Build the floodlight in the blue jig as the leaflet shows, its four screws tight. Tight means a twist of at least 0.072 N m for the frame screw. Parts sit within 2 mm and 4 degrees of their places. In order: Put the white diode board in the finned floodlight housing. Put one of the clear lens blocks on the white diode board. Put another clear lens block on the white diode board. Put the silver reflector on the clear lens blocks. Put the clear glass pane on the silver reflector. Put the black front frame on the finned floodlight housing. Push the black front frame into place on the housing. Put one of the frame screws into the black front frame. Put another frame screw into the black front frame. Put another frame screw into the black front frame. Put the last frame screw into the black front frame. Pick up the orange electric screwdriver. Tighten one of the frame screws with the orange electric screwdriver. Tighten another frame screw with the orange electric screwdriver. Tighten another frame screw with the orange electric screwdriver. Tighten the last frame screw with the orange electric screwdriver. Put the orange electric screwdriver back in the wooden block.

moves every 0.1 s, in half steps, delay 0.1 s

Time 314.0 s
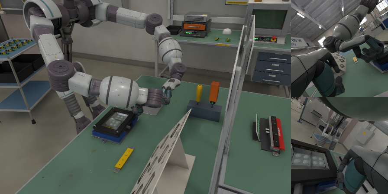C531 R476675499484595527452469582000t524545634i528566635m509556581e397601471 L520663497481582447528557578005t524460633i527424635m509445593e510581638

Rt500499500i500502500
R500500500t500497500i499503500
Rt500494500i499507500m500499503
Ri499508500m500499506
Rm499500507
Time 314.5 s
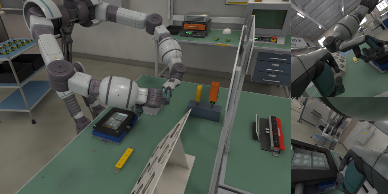C531 R476675499484595527453469582003t523541634i527572635m509555583e397601470 L520663496481582447528557578005t524460633i527424635m509445593e510581638

Rt501500500m499500507
Rm500499506
hold
R500498500
R500494500
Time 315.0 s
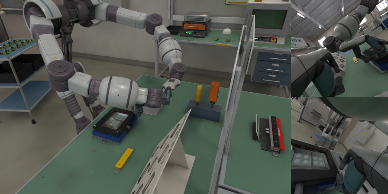C531 R476675499484595527453469582005t524540634i526576635m509554592e397601470 L520663496481582447528557578005t524460633i527424635m509445593e510581638

R502486501
R505480502
R510476507
R513476510
R512484508
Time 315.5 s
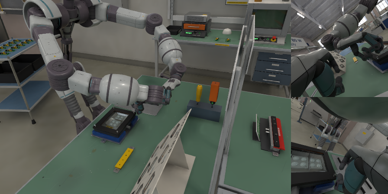C531 R477670500484595527453469582005t524540634i526576635m509554592e397599470 L520663496481582447528557578005t524460633i527424635m509445593e510581638

hold
hold
hold
hold
Lt500503504i499496505m500500503
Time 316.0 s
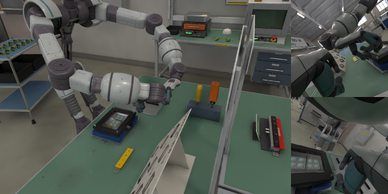C531 R478669501484595527453469582005t524540634i526576635m509554592e398599470 L520663496481583447528557578005t524460633i527424635m509445593e510581638

Lt500514514i497482516m499498520
Lt501532520i499465519m498477547
Lt499544514i506460511m500439554
Lt498535505i508471502m499435537
Lt497521498i507484498m502457513
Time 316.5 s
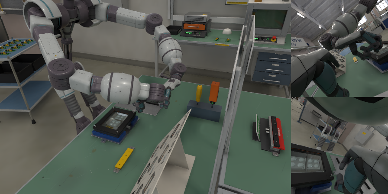C531 R478669501484595527453469582005t524540634i526576635m509554592e398599470 L520663496481583447528557578086t524500654i528382655m507405651e510581638

Lt498509498i504492499m502477501
Lm502489499
hold
hold
R494480493499504502500 L495494502497494501500t500499500i500504501m500501500
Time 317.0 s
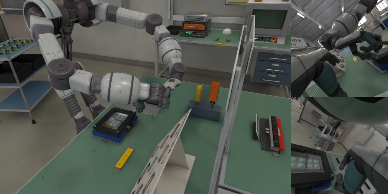C531 R478669501484595527453469582005t524540634i526576635m509554592e398599470 L520663496481582447528557578119t521514652i534370654m509370655e510581638

R490460483497510501500 L489484504497488503500t500496501i500507501m500504500
R484454467495518502500 L486470507494480504500t500493502i500509501m500508500
R476464456491526505500e452474465 L488456508492474503500t500491501i500509500m500510500
R471478448491532505500e442476463 L499448506492468503500t500489501i500510500m500511500
R471486443491534505500e437480465 L519438502494466499500t500489500i500510500m500510500
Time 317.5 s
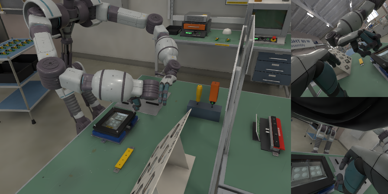C531 R475660493485596524467472590005t524540634i526576635m509554592e391595465 L518656497488580441514560579103t522505654i533383655m509380655e511583648

R470492439491534505500e436484471 L537438501496466498500t500490500i500510500m500510500
R470492439491536505500e435484473 L549438498499466497500t500491500i500510500m500510500
R470490440491536505500e433484474 L563438495502464496500t500491500i500510500m500511500
R469492442491536505500e434484477 L570442496504466495500t500491500i500511500m500511500
R470492440490534502500e433482479 L578446498504466495500t500492500i500504500m500511500
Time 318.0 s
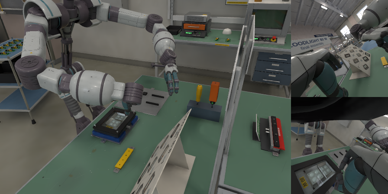C531 R467658477488597520499480598005t524540634i526576635m509554592e374589457 L532640497509580440489560579071t522489654i533399655m509397655e511585659

R470488439490534502500e434480481 L586442494506466496500t500492500i500504500m500505500
R470492440492536503500e435482484 L587450497508464497500t500502500m500501500
R470492440492536503500e434482486 L591450497509464500500t500493499i500508499m500505499
R470490439491536500500e436480487 L590456499508466501500t500500499i500501500m500502500
R470490440491536500500e437480489 L590458499510466502500t500496500
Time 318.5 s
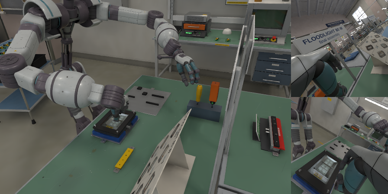C531 R459655461491598515531489594005t524540634i526576635m509554592e357585452 L556626497527583452465555576053t522481653i533408654m509406654e513577656

R470490440493536501500e438480492 L589462502511466505500
R470490440493536501500e440480493 L584464503512468508500t500498500
R469492442491536500500e441480495 L577474504513468510500
R469490442492536499500e440480497 L573476504512468512500
R470488440492536499500e444478499 L564482504514470513500
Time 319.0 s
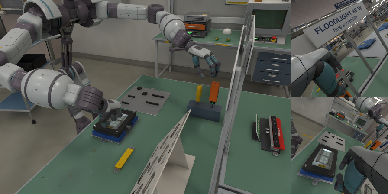C531 R451653445494599510561496579005t524540634i526576635m509554592e341580450 L578618499532590469440544567052t522479653i533406655m509406655e514565645

R470494440494536499500 L555494505515472515500
R471490441494536499500 L546496501513474519500
R470490440492536499500 L537502501513474521500
R470492440493536497500 L522510501514476524500
R470490440493536497500 L511512500514478524500
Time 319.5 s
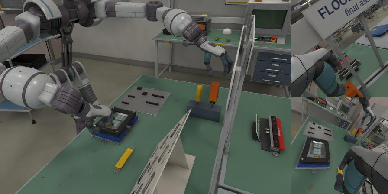C531 R443651428497600505584500555005t524540634i526576635m509554592e326574450 L590617501520597487419524553052t522478653i533406655m509406655e511558630

R471490443495534498500 L503514499514482524500
R473492448495532498500 L498518499513484521500
R479494460495526498500 L496516498510488517500
R484496471496518498500 L496512498508490512500
R493496486
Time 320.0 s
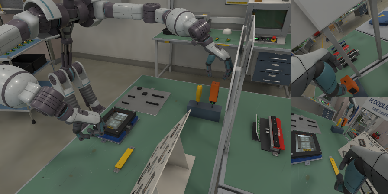C531 R437648415500600501596500530005t524540634i526576635m509554592e316571451 L589621502501600499409502542052t522478653i533406655m509406655e506558615

R498498495498502499500 L500504500502498501500
hold
L500500500
L500502500
L500514500
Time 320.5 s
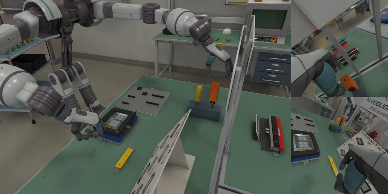C531 R436648414500600500596500527005t524540634i526576635m509554592e314570452 L589621502500600500409500541052t522478653i533406655m509406655e505559612

L499532497
L499556497500498500500e497522492
Re501494498 L501572498e494530489
L502578501500498500500e492538488
L500574500e490540489
